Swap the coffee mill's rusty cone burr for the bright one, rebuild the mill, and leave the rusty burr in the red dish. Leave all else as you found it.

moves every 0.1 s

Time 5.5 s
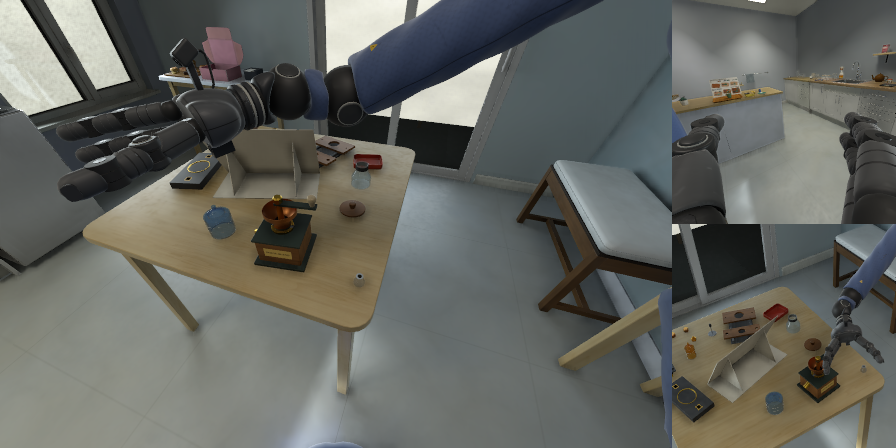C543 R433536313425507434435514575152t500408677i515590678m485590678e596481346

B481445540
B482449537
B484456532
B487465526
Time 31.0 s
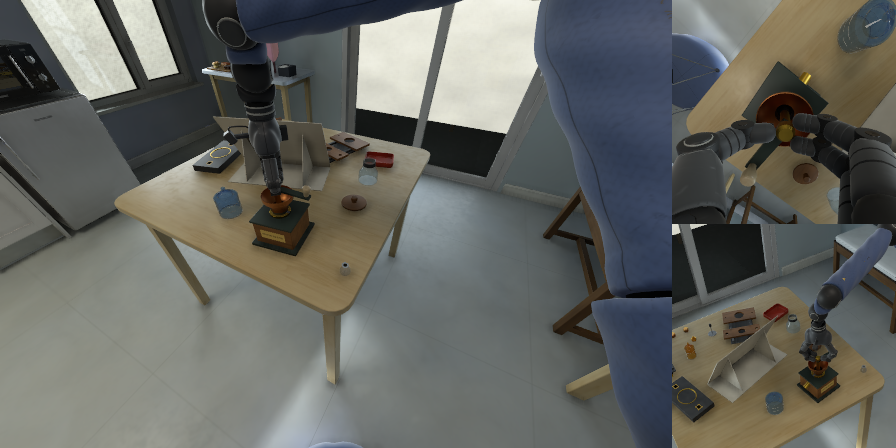C543 R462596388500600501475499597018t500478658i515518660m485518660e565488357

Ri500495500m500495500
Rt500499500i500495500m500495500
R499499499500496500500i500495500m500500499
R499499499500479500500t500502500i500499500m500499499
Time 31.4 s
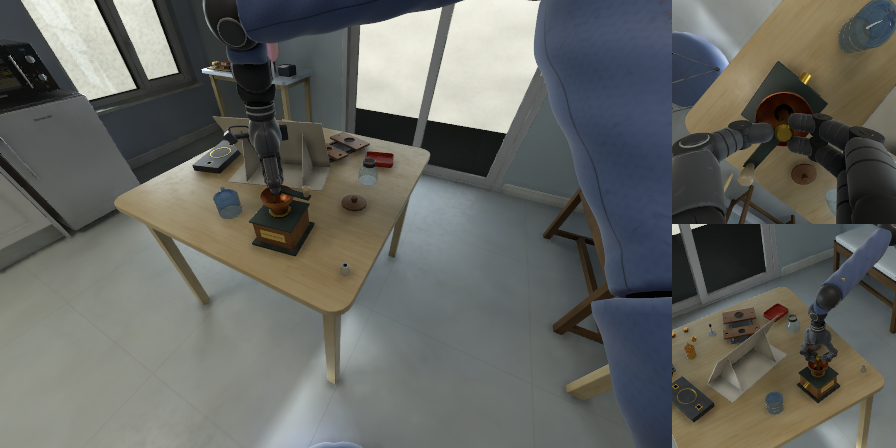C543 R462596388500600500474500596016t500476658i515514660m485515661e565488356

R500499498500461500500t500504499i500499499m500498499e497489494
R500499498500453500500t500506497i500497497m500495498
R500499498501451500500t500508496i500494496m500494497
R499499499501451500500m500493497e495486492
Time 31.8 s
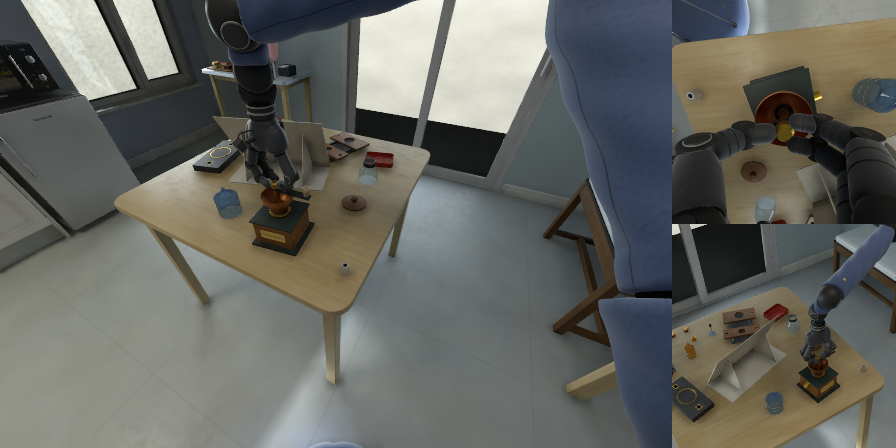C543 R462596388499600500415499553012t500480657i515515660m485515660e564483353

R499498499500451500500t500507498i500492497m500492497
R499498499500452500500e493486491
R500499499500451500500
R500499499501450500500e491485490
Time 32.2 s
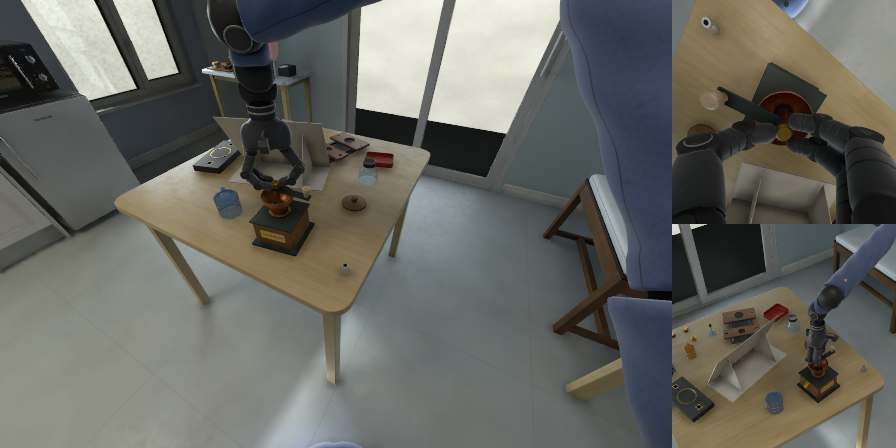C543 R462596388499600499402499482012t500480658i515515661m485514660e562476349

R499499499501449500500
R499499499501449499500
R499499500500450499500e487485488
R499499500500450500500
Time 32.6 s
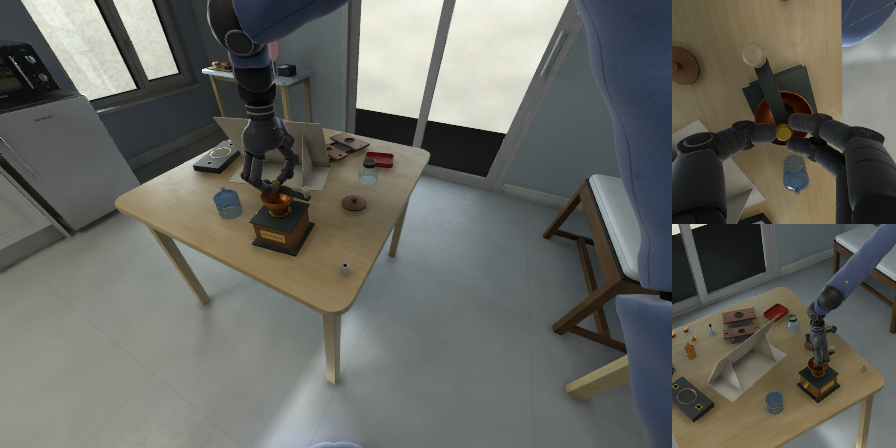C543 R462596389500600499442499419012t500480658i515514661m485514661e557469344

R499499500500449500500e488485486
R499499500501449500500
R499499500501449500500e485485486
R499499499501449500500
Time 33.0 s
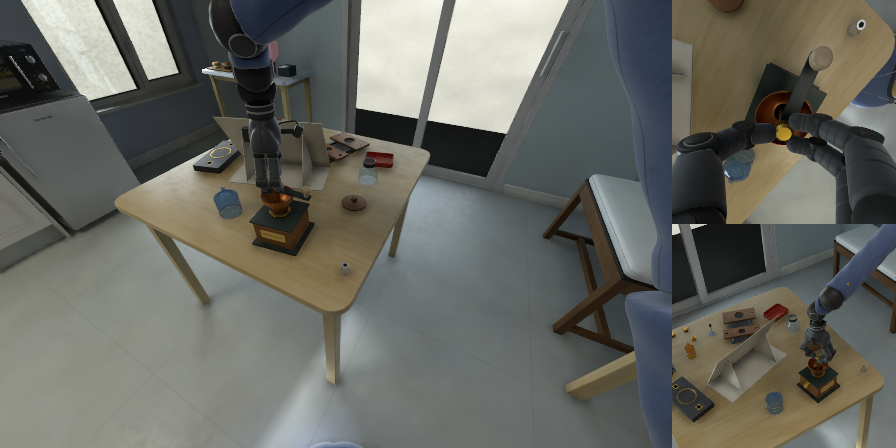C543 R461596389500600499515499401012t500480658i515515661m485514661e552462337

R498499499501448500500e483485485
R498499499500448500500
R498499499500447500500e481487483
R498499499500447500500
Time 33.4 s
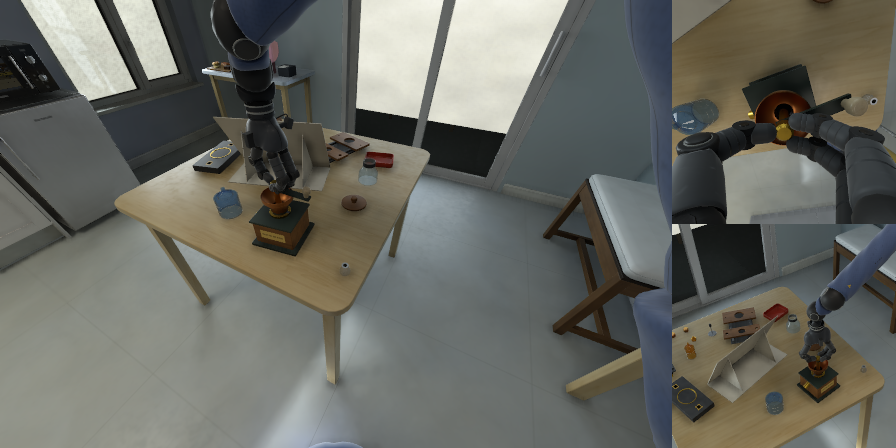C543 R461596389501600499581499442012t500480658i515515661m485514661e544455330

R498499499501447500500
R498499498501447501500e481488483
R499499498500447501500m500492495
R499499498500447500500
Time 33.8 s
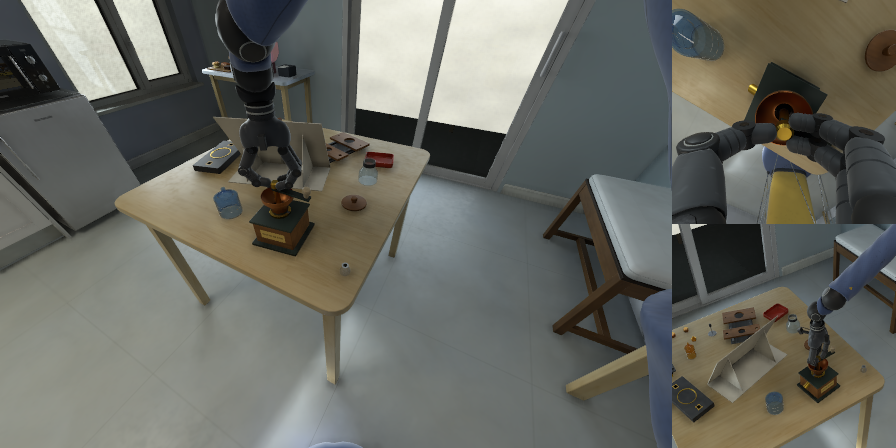C543 R461596389500600500598500518012t500480658i515515661m485514661e536449321

R499499498500447500500e478492483
R499499497500447500500
R499499497500448501500
R499499497500451501500
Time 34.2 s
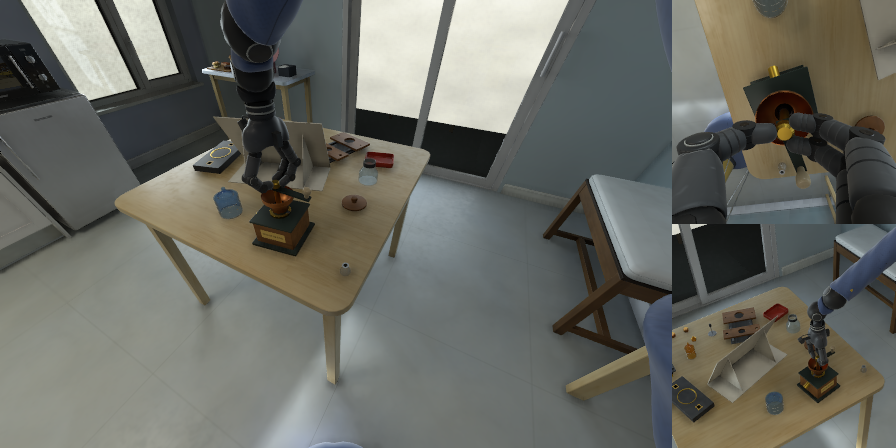C543 R462596388500600500564500577012t500480658i515515661m485514661e527445313

R499499498500456500500e492499496
R499497498500467500500e503502503
R499495498500478500500e509502506
R499495498500489500500
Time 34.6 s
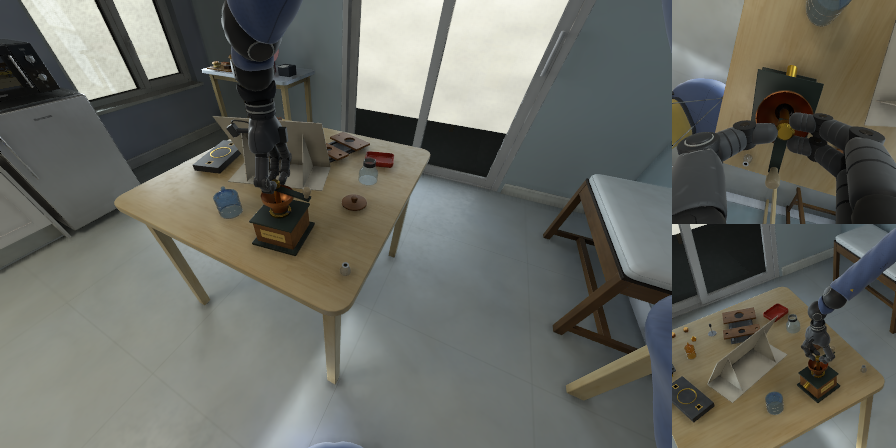C543 R462595388500600500515500599012t500481658i515515662m485514661e527445312

hold
Ri500491494
hold
Rt500504498i500493496m500493496
Rt500501500i500498499m500498499
Rt500499500i500501500m500501500
Rt500497500i500503500m500503500
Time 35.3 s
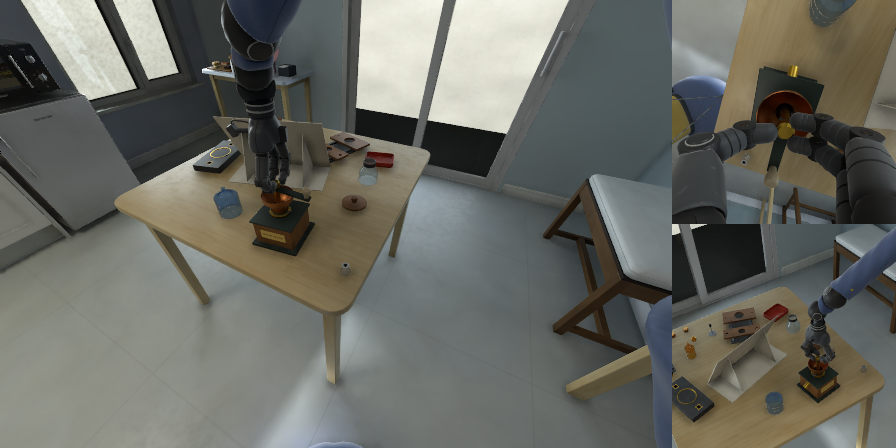C543 R462595388500600500514500599012t500481658i515516662m485515661e527444312

Rt500496500i500504500m500504500
Rt500495500i500505500m500505500
Rt500495500i500508499m500508499
Ri500506498
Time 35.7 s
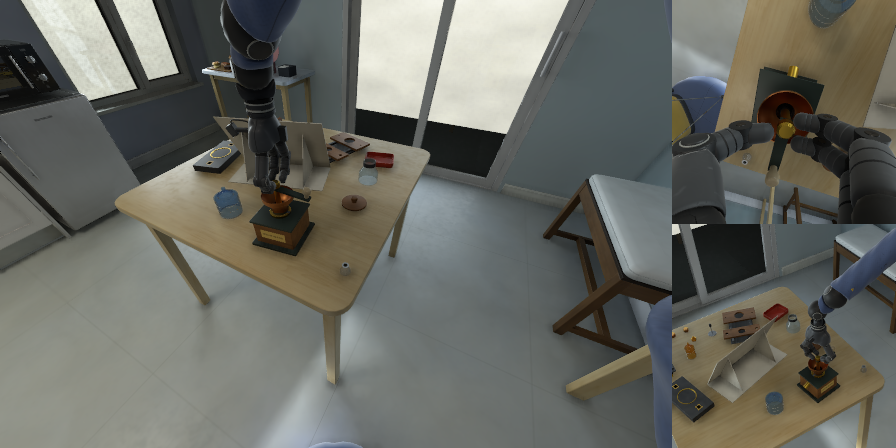C543 R462595388500600500515500599021t500477658i515521662m485519661e527445312

Ri500503498m500504499
hold
R499499499501505500500
R499501499504524498500
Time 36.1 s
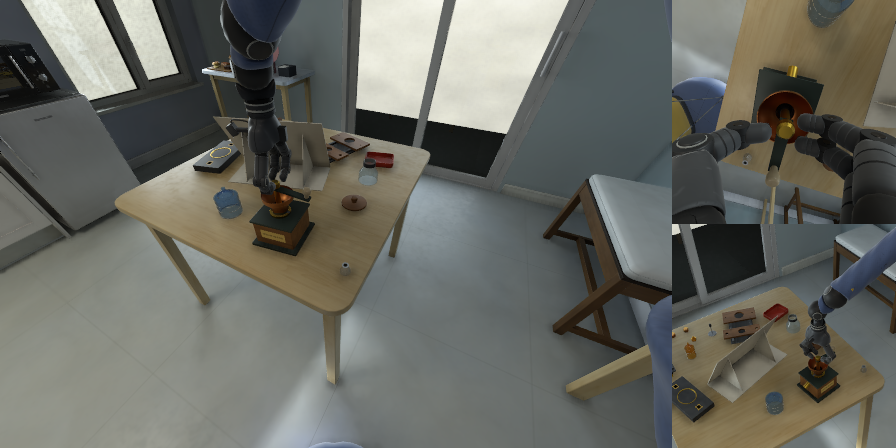C543 R462595388500600501518499598028t500474658i515525660m485524660e528445312

R499503499506544497500
R498503499505553497500
R498500500502555499500
R499499500501555500500e511514522
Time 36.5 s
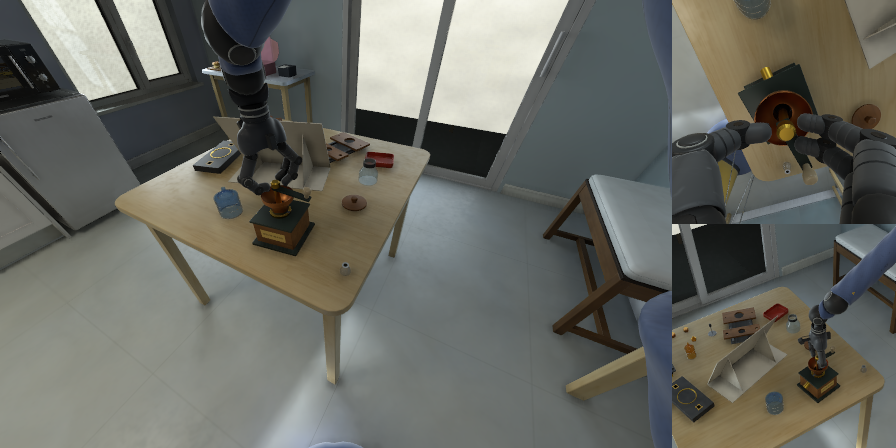C543 R461596389506600504579493561028t500474658i515525660m485524660e531448318

R500499500500555499500
R499499499500556499500
R499499500500556500500
R499499500500555500500e518520526
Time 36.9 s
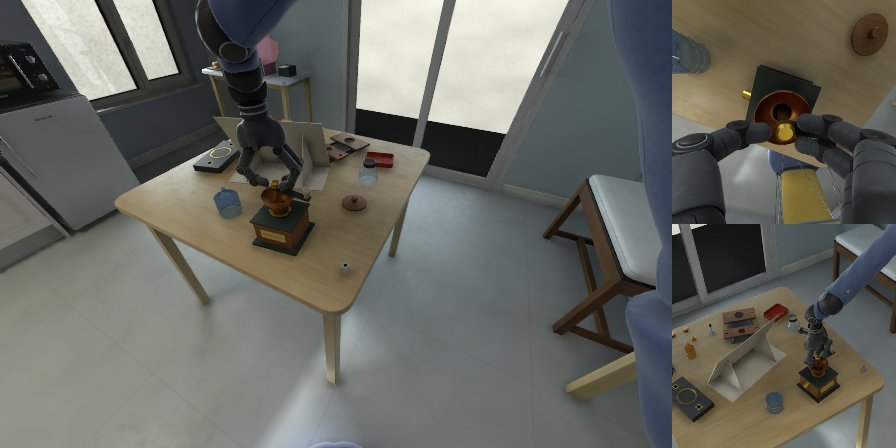C543 R461596389507600499598493481028t500474658i515525660m485524660e538455328

R500499500500553500500
R499499500500553500500
R499500499499553500500e521522524
R500500499499553499500
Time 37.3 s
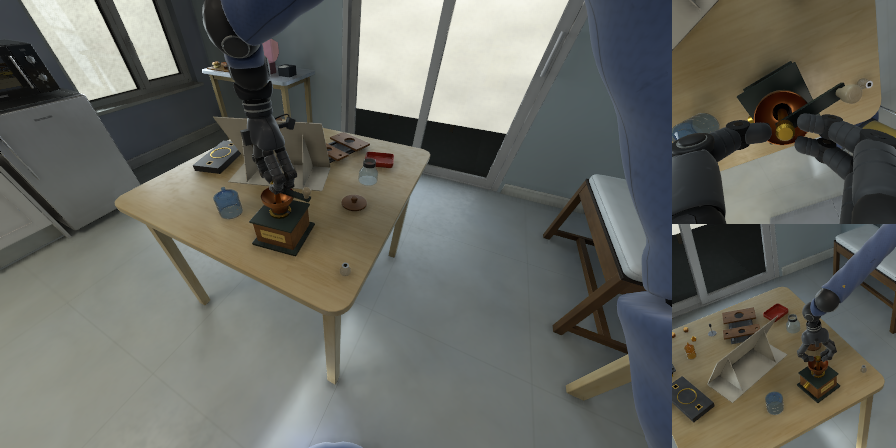C543 R461596389504600494562493422028t500474658i515525660m485524660e548463338

R500499499500552499500
R499499499500550500500
R500499500500549500500e522522517
R500499499500549500500
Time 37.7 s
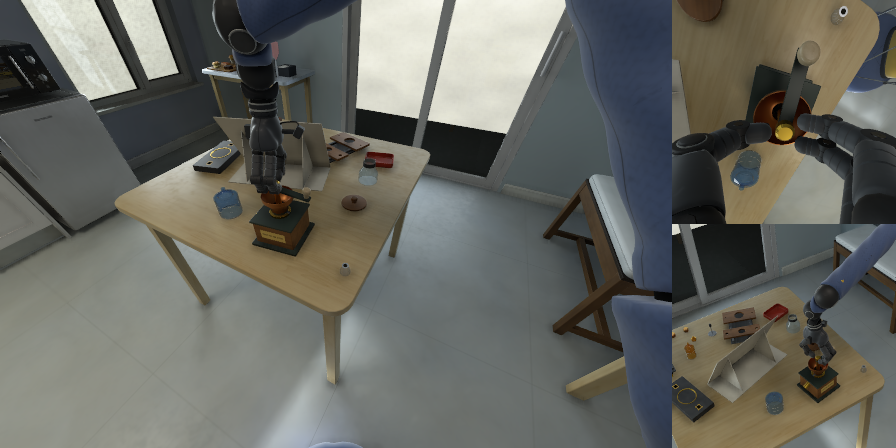C543 R462596389498600493480493402028t500474658i515525660m485524660e559472346

R499499498500549500500
R499499499499549500500e518520514
R500499499499548500500
R500499498500547500500
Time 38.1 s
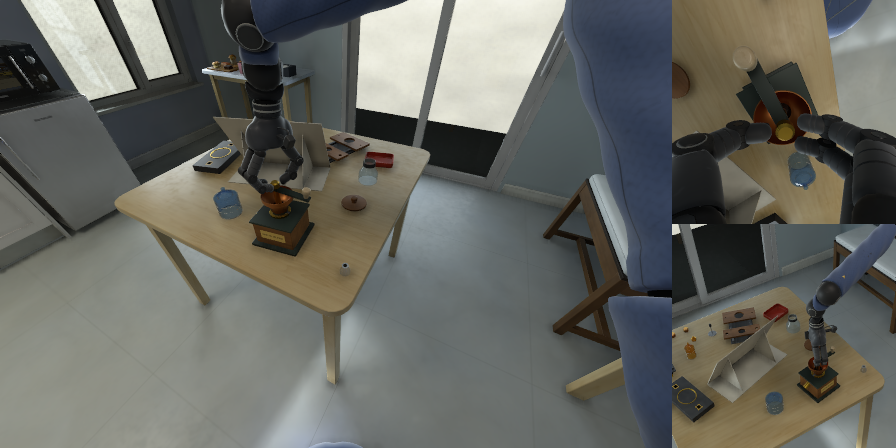C543 R462596389494600495425492434028t500474658i515525660m485524660e567480352

R499500498500547500500e511517509
R499499498500547500500
R498499497500547500500
R499499498500546500500e503513507
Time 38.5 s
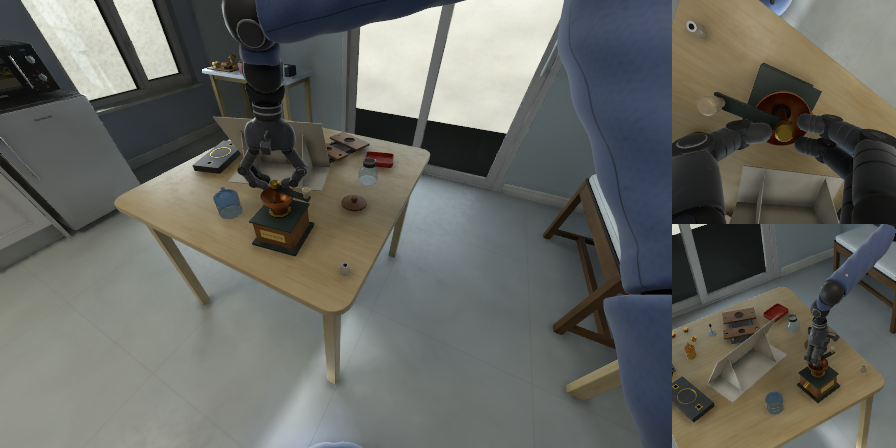C543 R462596388492600501401492508028t500474658i515525660m485524660e571487355

R499499499499546500500
R498499499500546500500e498510506
R499499499500547500500
R498499498500548500500e494509506
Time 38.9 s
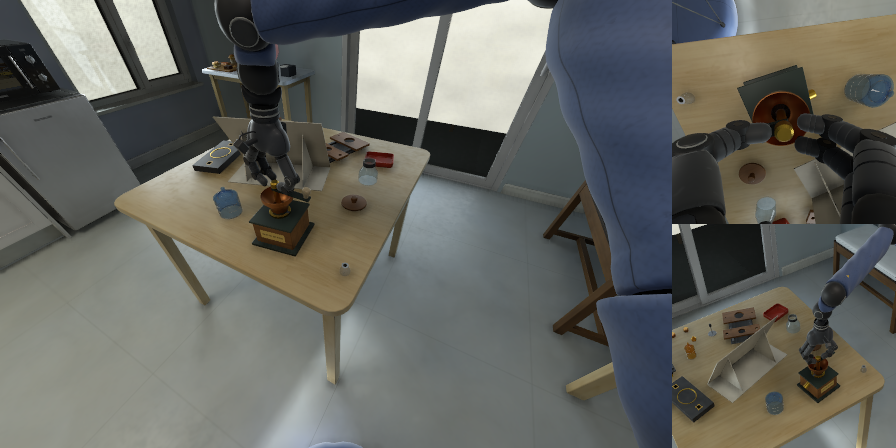C543 R461596388494600505423492563028t500474658i515525660m485524660e571491357

R499500499500545500500t500507501i500495500m500495500e492506504
R499499499500534500500e491495498
R499498498500521500500t500506500i500495500m500495500e492489494
R498498498500509500500t500499500i500495500m500495500
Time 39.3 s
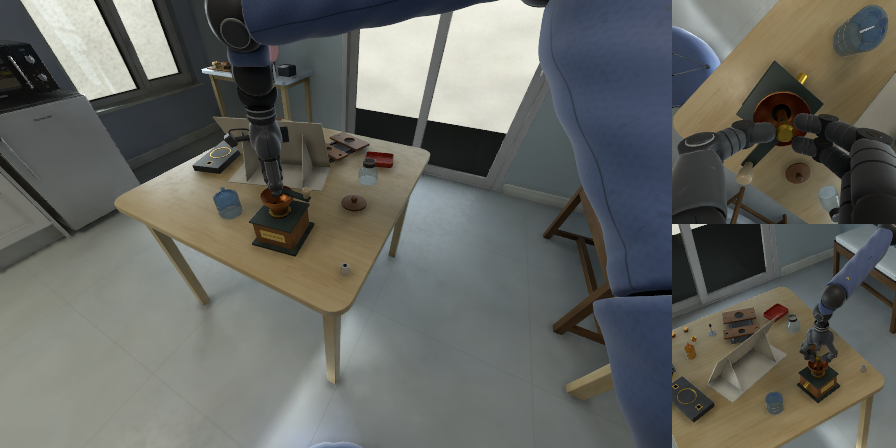C543 R462596388498600507473492596018t500479659i515520660m485520660e568489357

R499499499i500495500m500495500
R499499500500500500500i500495500m500498500
Ri500495500m500501500
R499499499500494500500i500495500
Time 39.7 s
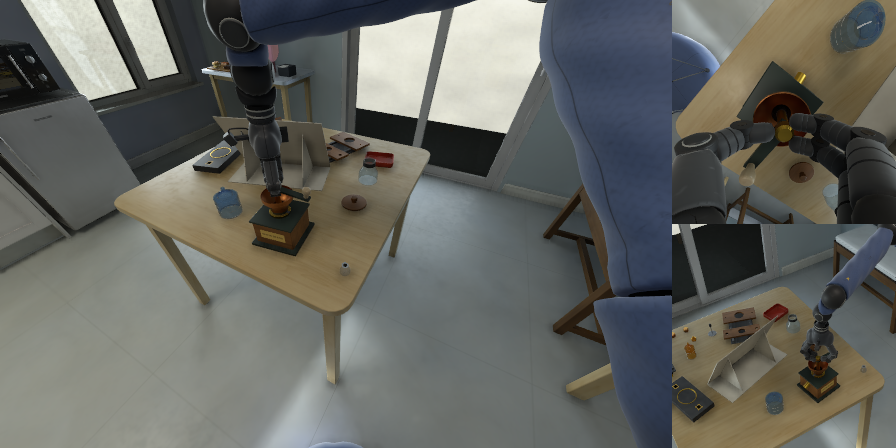C543 R461596388498600507476493597016t500477659i515516660m485517660e568489357

R500499499500475500500t500502499i500499499m500499499e503495497
R500499499500459500500t500505498i500498498m500496498
R500498499501452500500t500508496i500496497m500493497
R500499499501451500500t500508496i500494497m500493497e504492495
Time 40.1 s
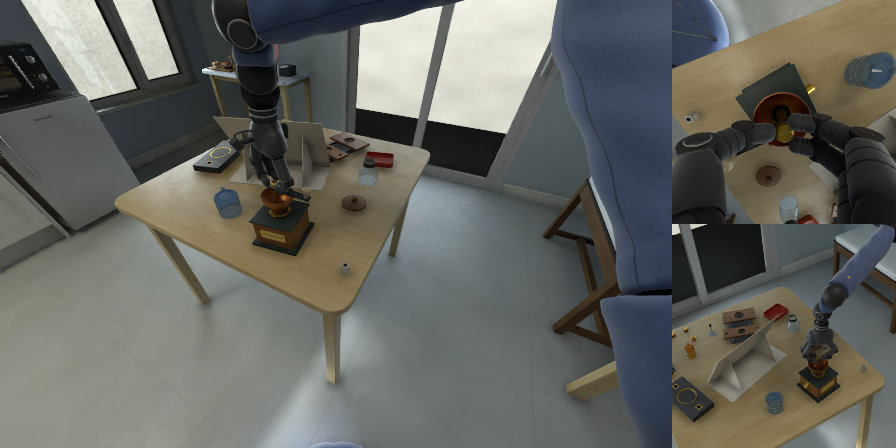C543 R462596388494600505430492571013t500479658i515514660m485516659e570486355

R500499500500451500500
R500498500500452500500t500508497i500494498m500493498e499490494
R500499500500452500500
R499499500500451500500e492488493
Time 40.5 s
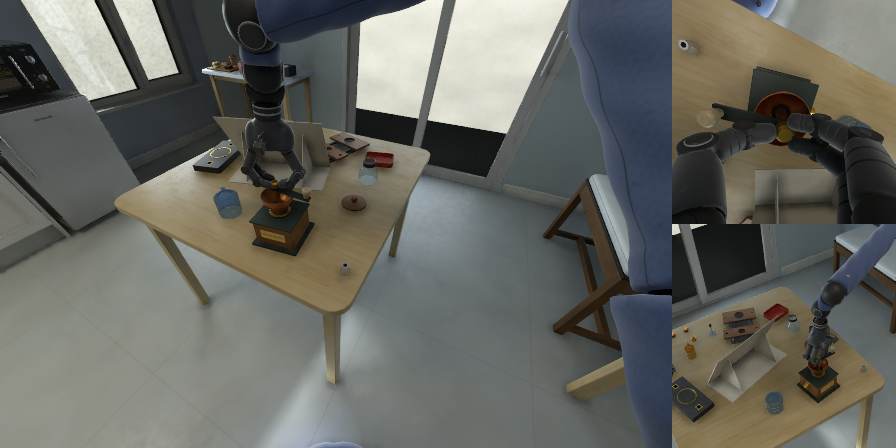C543 R462596388492600500401492506012t500480658i515513660m485516660e570481352

R499499501500451499500i500494497
R499499500501452500500
R498499500501452500500e485486491
R498499500500451500500
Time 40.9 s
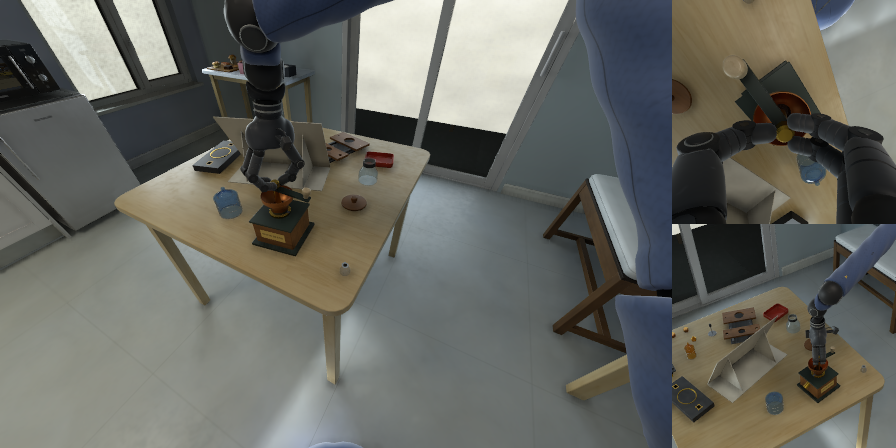C543 R462596388493600496417492446012t500480658i515513660m485516660e565475348

R498499500500451499500e477483488
R498499500500452500500
R498499500501451500500e474482485
R498499500501450500500
